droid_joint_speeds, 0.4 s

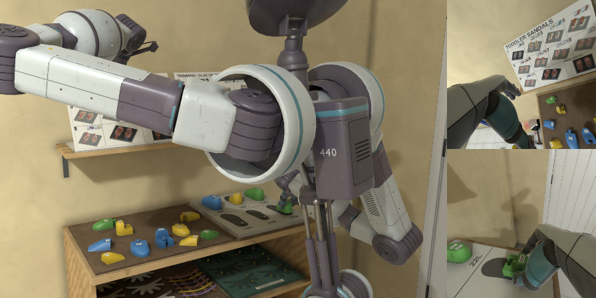R joints -11 22 22 122 -16 -86 110, 411 -621 60, 52 -20 -83, -34 -94 2, 23, tips 22 28 153, 22 86 155, 9 56 78. L joints 119 41 -89 113 73 -86 73, 648 67 520, 0 0 -100, -100 0 0, 119, tips 22 14 152, 30 -130 154, 6 -130 154. Torso joints 557. Camera -485 877 688, 63 -75 -22, -77 -64 0

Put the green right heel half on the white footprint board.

[0.00, -0.01, 0.00, -0.02, 0.00, 0.02, 0.01, 0.94, 0.000, 0.000, 0.000, 0.000, 0.000, 0.000, 0.000, 0.000, 0.000, 0.00, 0.00, 0.00, 0.00, 0.00, 0.00, 0.00, 0.00, 0.000, 0.000, 0.000, 0.000, 0.000, 0.000, 0.000, 0.000, 0.000, 0.000]
